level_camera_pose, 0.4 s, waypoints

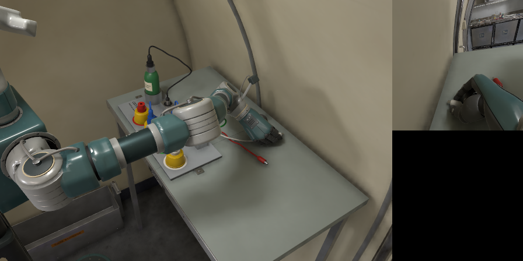R 269 780 842, 69 68 25, 34 0 -94, 3, tips 16 34 125, 16 61 127, 6 43 74, -9 40 66, -21 39 59. Base. Camera 794, 0 67 74, 100 0 0
R567695460569568525534500406003t500500500i500500500m500500500r500500500l500500500 B500500500

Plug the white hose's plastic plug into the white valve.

R566692460568569525534501406000t502528488i505471486m500500497r500500497l501500497 B500500501
